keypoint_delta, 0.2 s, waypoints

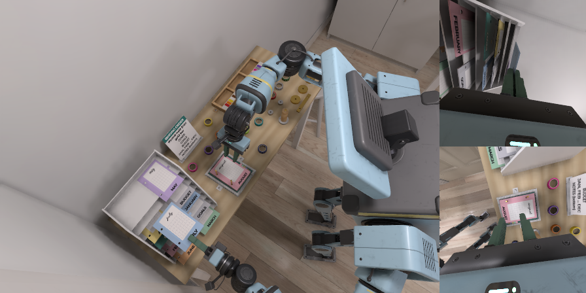R -44 1010 462, -15 97 -21, -81 0 58, 30. L -179 1007 158, -81 -1 59, 0 -100 -2, 2. Base. Camera 1224, -8 89 45, 100 9 0

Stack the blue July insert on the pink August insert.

R500500500 L535502541500496501500505501 B500500500
